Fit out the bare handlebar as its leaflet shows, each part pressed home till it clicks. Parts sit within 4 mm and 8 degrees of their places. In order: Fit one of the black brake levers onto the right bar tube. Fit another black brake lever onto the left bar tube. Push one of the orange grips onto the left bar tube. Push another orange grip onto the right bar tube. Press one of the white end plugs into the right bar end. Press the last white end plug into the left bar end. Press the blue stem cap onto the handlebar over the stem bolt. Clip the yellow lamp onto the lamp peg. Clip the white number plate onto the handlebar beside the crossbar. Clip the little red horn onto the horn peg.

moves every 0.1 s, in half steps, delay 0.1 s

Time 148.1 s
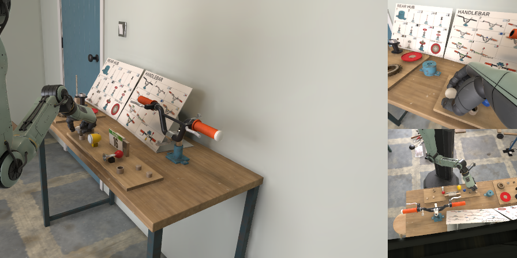C519 R385616545471588538577498564024t528531648i531578651m508571647r487552567e378599421

Rt495492501i499510500m500515502r500498506
Rt494491501i499511500m500520502
Rt494495500i500506500m500519502r500499507
Rt497499500m500514501r500499506
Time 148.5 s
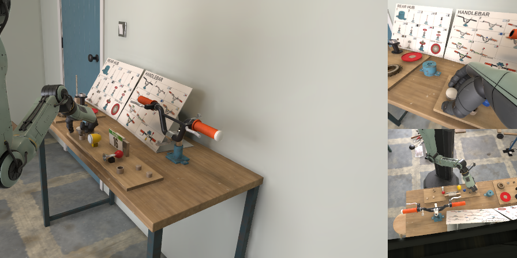C519 R385616545471588538577498564045t523523649i530588650m508587649r487550573e378599421

Rt498501500m500509501r500499505
Ri500499500r500499503
Rm500503502r500500502
Rm500501502
Rm500500502
Rm499499501
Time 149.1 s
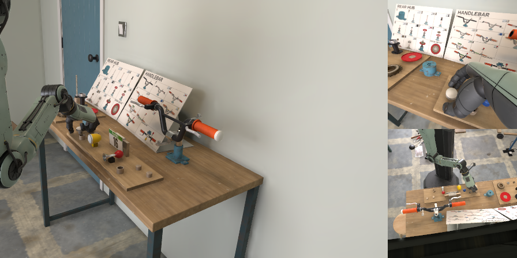C519 R385616545471588538577498564049t520523649i531588650m508594650r487548580e378599421

Rm499499501
Rm499498501
Rm500497500
Rm500497500
R498494499497492497500m500496500
R496474499495482490500m500496500
R497466503491472484500m500497499
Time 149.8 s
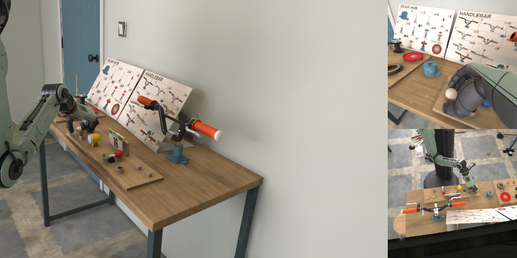C519 R385614545472589536574496567046t520523649i531588650m508590651r487549580e378599421

R497476503488462481500m500499499
R497484503487458478500
R497486503488458476500
R496488505487458478500
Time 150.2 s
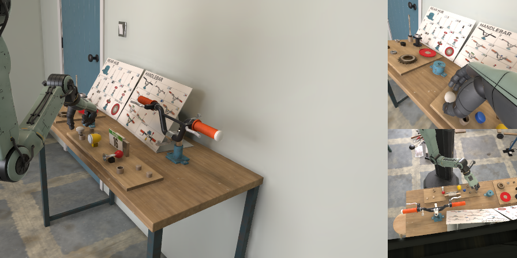C519 R385609545479595521551493586046t520523649i531588650m508588650r487549580e378599428

R498490506487458478500
R500492506487458478500
R500494506488458481500
R500496506491462484500
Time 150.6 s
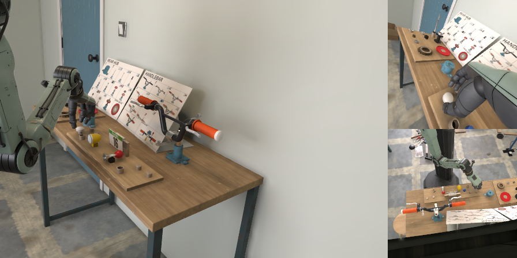C519 R385608546491599506520496598046t520524649i531588650m508588650r487549580e380597438

R500498504492470486500
R501498503495482492500
R502498501497492497500
R500498500498496499500
